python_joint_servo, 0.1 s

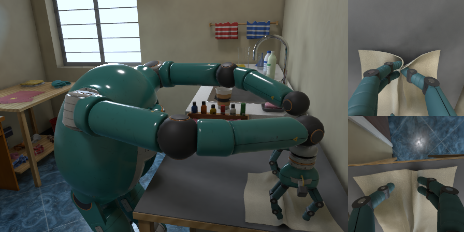R joints 99 41 -77 57 94 -87 -150, 620 -169 28, -2 0 -100, -99 -10 2, 48, tips 0 -33 146, 12 32 147, -12 32 147. L joints 110 22 -90 46 -75 83 50, 604 15 36, -1 1 -100, 100 10 -1, 0, tips 0 -2 143, 12 -15 146, -12 -20 145. Torso joints 451. Base. Camera 555 -816 524, -35 87 -35, 93 36 -4
right.servo_j([1.732, 0.724, -1.340, 0.992, 1.634, -1.520, -2.612])
right.gripper.move(0.048)
right.move_thumb(0.000, -0.033, 0.146)
right.move_index(0.012, 0.032, 0.147)
right.move_middle(-0.012, 0.032, 0.147)
left.servo_j([1.925, 0.388, -1.578, 0.794, -1.300, 1.444, 0.879])
left.gripper.move(0.000)
left.move_thumb(0.000, -0.002, 0.143)
left.move_index(0.012, -0.015, 0.146)
left.move_middle(-0.012, -0.020, 0.145)
torso.move(0.451)
base.move(0.000, 0.000, 0.000)

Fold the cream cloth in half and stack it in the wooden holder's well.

right.servo_j([1.725, 0.717, -1.340, 0.982, 1.629, -1.513, -2.617])
left.move_thumb(0.000, -0.005, 0.141)
left.move_index(0.012, -0.010, 0.144)
left.move_middle(-0.012, -0.021, 0.145)
